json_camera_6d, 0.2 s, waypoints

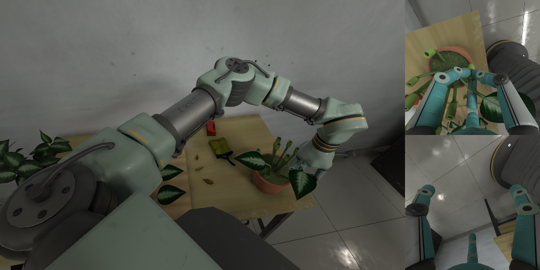R 477 475 234, 0 69 72, -65 -55 52, 142, tips 0 -82 147, 71 41 147, -71 41 147. L 330 130 575, 0 69 72, 43 65 -62, 5, tips 0 7 146, 11 -7 145, -10 -6 145. Base. Head 40 46. Camera 699, 0 -69 -72
{"right": {"position": [0.477, 0.475, 0.234], "rotation": [-0.760, 0.471, -0.448, -0.649, -0.550, 0.525], "gripper": 0.142, "thumb": [0.000, -0.082, 0.147], "index": [0.071, 0.041, 0.147], "middle": [-0.071, 0.041, 0.147]}, "left": {"position": [0.330, 0.130, 0.575], "rotation": [0.903, -0.311, 0.297, 0.430, 0.654, -0.623], "gripper": 0.005, "thumb": [0.000, 0.007, 0.146], "index": [0.011, -0.007, 0.145], "middle": [-0.010, -0.006, 0.145]}, "base": [0.000, 0.000, 0.000], "head": [0.698, 0.806]}

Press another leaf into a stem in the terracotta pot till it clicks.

{"right": {"position": [0.477, 0.474, 0.234], "rotation": [-0.760, 0.471, -0.448, -0.650, -0.549, 0.526], "gripper": 0.142, "thumb": [0.000, -0.082, 0.147], "index": [0.071, 0.041, 0.147], "middle": [-0.071, 0.041, 0.147]}, "left": {"position": [0.329, 0.129, 0.576], "rotation": [0.903, -0.306, 0.301, 0.430, 0.654, -0.623], "gripper": 0.000, "thumb": [0.000, -0.007, 0.137], "index": [-0.007, 0.004, 0.134], "middle": [0.007, 0.004, 0.134]}, "base": [0.000, 0.000, 0.000], "head": [0.698, 0.806]}
